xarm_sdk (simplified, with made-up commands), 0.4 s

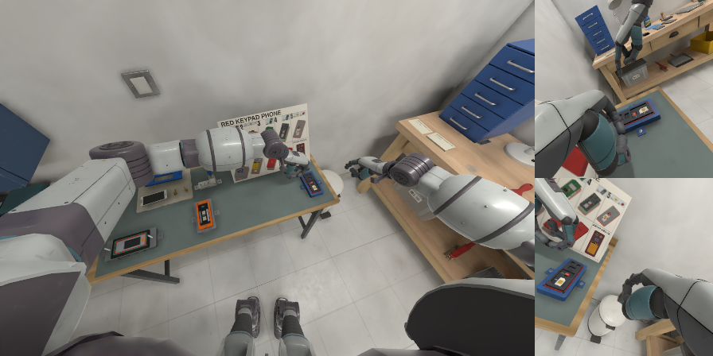R 560 -386 96, -1 0 -100, 98 17 -1, 0, tips 44 96 117, 40 136 150, 7 50 80. L 591 -116 66, -9 -4 -99, -44 90 1, 0, tips 24 -45 133, 27 -70 136, 9 -54 88. Base. Head 2 56. Camera 110 3 759, 56 2 -83, 3 -100 0
right.set_servo_cartesian([560.4, -385.9, 95.8, -179.6, -0.2, 100.0])
right.set_gripper_position(0)
right.move_thumb(44.2, 95.9, 116.9)
right.move_index(40.3, 136.1, 149.6)
right.move_middle(7.3, 49.7, 80.2)
left.set_servo_cartesian([591.1, -116.0, 66.2, 179.4, -5.8, -153.6])
left.set_gripper_position(0)
left.move_thumb(23.6, -45.0, 133.1)
left.move_index(27.1, -69.9, 136.0)
left.move_middle(8.5, -54.3, 88.3)
base.move(0.0, 0.0, 0.0)
head.move(2.0, 56.0)

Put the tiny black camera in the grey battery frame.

right.set_servo_cartesian([560.4, -386.1, 95.8, -179.6, -0.3, 100.0])
right.set_gripper_position(3)
right.move_thumb(44.2, 95.8, 116.9)
right.move_index(40.5, 135.2, 149.8)
right.move_middle(7.3, 49.7, 80.1)
left.set_servo_cartesian([623.3, -171.9, 45.9, 179.8, -5.3, -153.5])
left.set_gripper_position(2)
left.move_thumb(23.8, -46.3, 132.4)
left.move_index(27.1, -68.1, 134.8)
left.move_middle(8.5, -54.3, 88.5)
base.move(0.0, 0.1, 0.0)
head.move(1.8, 56.0)
